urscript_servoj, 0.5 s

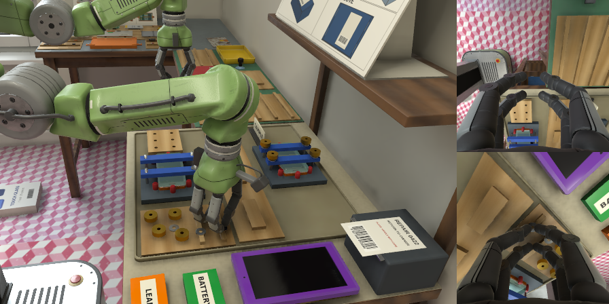R joints 13 -3 66 39 134 131 -106, 523 -290 34, -4 3 -100, -70 -72 0, 3, tips 18 -9 147, 18 10 147, -18 7 147, -18 -8 147. L joints 3 -15 82 47 117 152 -68, 500 217 121, 0 0 -100, 100 -4 0, 21, tips 19 19 147, 18 -18 146, -18 -18 146, -18 18 146. Torso joints 690. Base. Camera 409 -824 512, 21 83 -52, 98 -21 5
servoj([0.2207, -0.0543, 1.1457, 0.6800, 2.3327, 2.2900, -1.8465]) # right
rq_move(249) # right
set_thumb([0.018, -0.009, 0.147]) # right
set_index([0.018, 0.010, 0.147]) # right
set_middle([-0.018, 0.007, 0.147]) # right
set_ring([-0.018, -0.008, 0.147]) # right
servoj([0.0463, -0.2656, 1.4384, 0.8252, 2.0410, 2.6447, -1.1861]) # left
rq_move(213) # left
set_thumb([0.019, 0.019, 0.147]) # left
set_index([0.018, -0.018, 0.146]) # left
set_middle([-0.018, -0.018, 0.146]) # left
set_ring([-0.018, 0.018, 0.146]) # left
set_torso([0.690])
set_base([0.000, 0.000, 0.0000])

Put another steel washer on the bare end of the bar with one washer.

servoj([0.1841, -0.1789, 1.3048, 0.7129, 2.2522, 2.4141, -1.8940]) # right
rq_move(255) # right
set_thumb([0.018, -0.004, 0.144]) # right
set_index([0.018, 0.001, 0.143]) # right
set_middle([-0.018, 0.000, 0.143]) # right
set_ring([-0.018, 0.000, 0.143]) # right
servoj([0.0469, -0.2700, 1.4426, 0.8270, 2.0401, 2.6461, -1.1879]) # left
set_base([0.000, 0.000, 0.0001])
